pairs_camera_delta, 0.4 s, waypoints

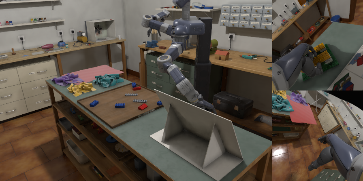R 188 -565 2312, 5 92 39, -99 -1 14, 96, tips 15 -12 123, 21 106 124, 4 106 125, -13 107 122, -28 104 102. L 381 166 1218, 9 96 25, -96 15 -23, 16, tips 17 -25 107, 17 -68 108, 7 -45 63, -10 -42 56, -22 -41 51. Base. Camera 707, -5 -92 -39

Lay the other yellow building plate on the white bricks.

R: position x=+0 y=+0 z=+0 rotation rx=+0.1 ry=+0.0 rz=+0.0 thumb thumb_x=+0 thumb_y=+0 thumb_z=+0 | L: position x=+1 y=+4 z=+2 rotation rx=-0.1 ry=+0.0 rz=+0.0 grip=-15 thumb thumb_x=+0 thumb_y=-7 thumb_z=-3 index index_x=+1 index_y=+7 index_z=-3 middle middle_x=+0 middle_y=+0 middle_z=+0 ring ring_x=+0 ring_y=+0 ring_z=+1 little little_x=+1 little_y=+1 little_z=+1 | base forward=+0 left=+0 turn_left=+0.0
